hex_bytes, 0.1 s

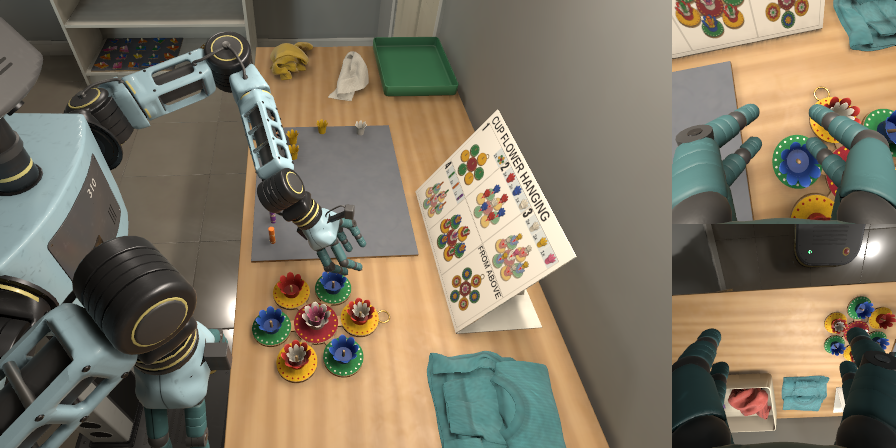R -143 519 181, 0 100 0, -2 0 100, 112, tips 19 -66 131, 19 66 131, -19 66 131, -19 -66 131. L 56 773 568, 64 76 -11, -16 0 -99, 45, tips 19 30 131, 19 -30 131, -19 -31 131, -19 31 131. Base. Camera 881, 2 76 65, 100 -3 0

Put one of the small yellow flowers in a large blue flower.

8008008008008008000008008008008008008008008008008008008007AD6EE7A18368017C899D800800800800800800800800800800800800800800800
